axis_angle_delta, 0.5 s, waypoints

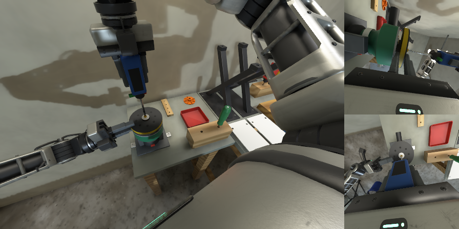R 400 -93 328, 0 0 -100, -12 -99 0, 42. L 401 -36 155, -4 -100 1, 0 1 100, 13. Base. Head -30 48. Camera 109 -39 496, 58 -33 -74, -50 -87 0

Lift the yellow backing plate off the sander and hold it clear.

right position: 1.3 -3.9 3.6; rotation: 0.20 -0.05 0.98 0.6; gripper: 3.2
left position: 0.1 0.1 1.7; rotation: 0.91 0.09 0.40 0.6; gripper: 0.0
base: 0.0 0.0 0.0
